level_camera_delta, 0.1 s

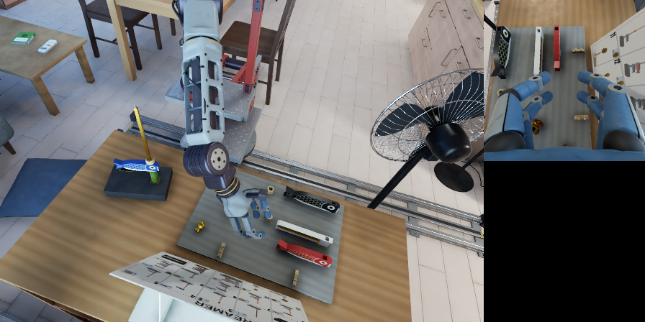R 106 689 341, 56 81 -18, -32 1 -95, 41, tips 19 -29 146, 18 28 146, -18 28 146, -18 -28 147. Base. Camera 854, 7 78 62, 100 -9 0

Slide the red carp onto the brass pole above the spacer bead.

R551522491501501505500t500500500i500501500m500500500r500500500 B500500500
